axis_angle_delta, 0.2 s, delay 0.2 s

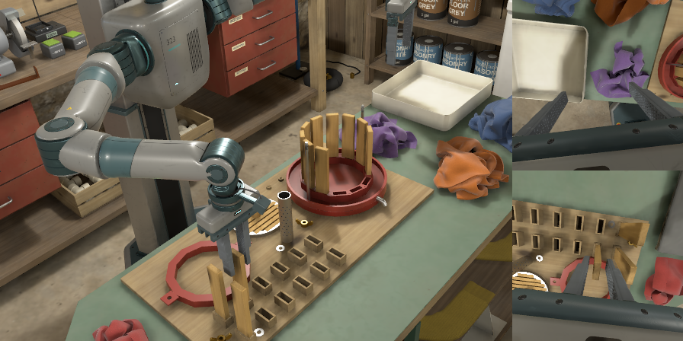R 626 -535 142, 0 0 -100, -25 -97 0, 34. L 666 339 257, 0 0 -100, 0 -100 0, 128. Base. Camera 1143 -1193 967, -46 68 -58, 86 51 -9

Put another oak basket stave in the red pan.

right position: 0.0 0.1 -0.7; rotation: -0.21 -0.98 0.07 0.2
left position: 0.0 0.0 0.0; rotation: -1.00 0.03 -0.07 0.1
base: 0.0 0.0 0.0
